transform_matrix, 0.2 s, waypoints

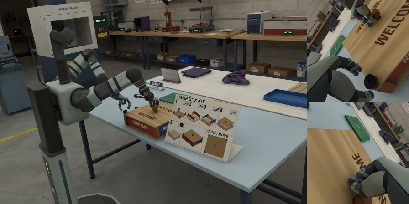R 579 -140 905, 2 2 -100, 96 26 3, 0, tips 11 35 103, 20 40 105, 4 43 104, -9 35 50. L 428 -1 926, -1 0 -100, -100 4 1, 45, tips 13 -11 104, 20 -68 105, 6 -68 105, -8 -34 55. Base. Camera -476 -1592 1613, 55 76 -34, 78 -61 -10
right matrix: -0.265 0.964 0.020 0.579 0.964 0.265 0.022 -0.140 0.016 0.025 -1.000 0.905; gripper: 0.000; thumb: 0.011 0.035 0.103; index: 0.020 0.040 0.105; middle: 0.004 0.043 0.104; ring: -0.009 0.035 0.050
left matrix: -0.038 -0.999 -0.010 0.428 -0.999 0.038 0.004 -0.001 -0.004 0.010 -1.000 0.926; gripper: 0.045; thumb: 0.013 -0.011 0.104; index: 0.020 -0.068 0.105; middle: 0.006 -0.068 0.105; ring: -0.008 -0.034 0.055
base: 0.000 0.000 0.000

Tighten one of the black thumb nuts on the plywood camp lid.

right matrix: -0.257 0.966 0.020 0.579 0.966 0.256 0.021 -0.141 0.016 0.025 -1.000 0.904; thumb: 0.012 0.038 0.102; index: 0.020 0.040 0.104
left matrix: 0.120 -0.993 -0.009 0.427 -0.993 -0.120 0.004 -0.004 -0.005 0.009 -1.000 0.927; index: 0.021 -0.068 0.106; middle: 0.005 -0.068 0.105
base: 0.000 0.000 0.001
